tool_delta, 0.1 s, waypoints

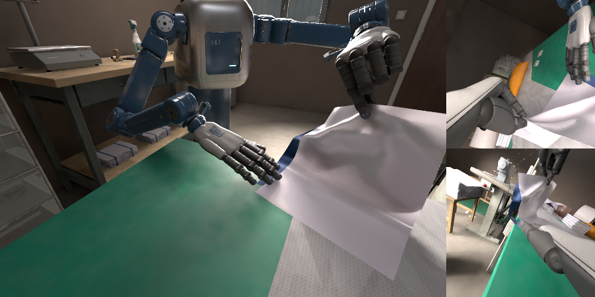R 42 403 552, 24 97 0, 82 -20 -53, 42, tips 79 147 106, 38 204 137, 6 218 144, -25 206 138, -57 175 121. L 317 147 432, 16 81 -56, 75 27 60, 0, tips 17 -57 177, 24 -74 179, 9 -64 89, -14 -61 80, -31 -59 72. Camera 1062, 0 49 87, 100 0 0

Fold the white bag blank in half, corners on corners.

R519493501502500505499t500500500i500500500m500497503r500499501 L501497503501506504500t505486496i502515495m500500500r500500500l501501501
